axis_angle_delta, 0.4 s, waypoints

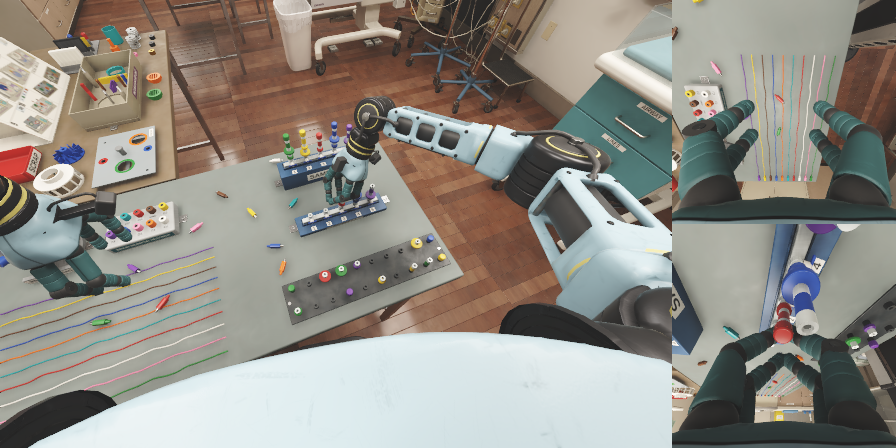R 486 -76 90, -20 39 -90, -89 -45 1, 0, tips 18 -4 129, 19 5 130, -19 4 130, -19 -5 131. L 314 304 253, 0 -1 -100, -98 -19 0, 61, tips 18 38 131, 19 -39 131, -19 -38 131, -19 38 131. Base. Head -10 60. Camera 119 -10 608, 49 -9 -87, -17 -99 0

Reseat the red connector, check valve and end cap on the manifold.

right position: 0.0 -0.1 1.0; gripper: 2.4; thumb: 0.0 -1.6 0.2; index: 0.0 1.6 0.1; middle: 0.0 1.6 0.1; ring: 0.0 -1.6 0.0
left position: 0.0 0.0 0.0; thumb: 0.0 0.0 0.0; index: 0.0 0.0 0.0; middle: 0.0 0.0 -0.1; ring: 0.0 0.0 0.0
base: 0.0 0.0 0.0
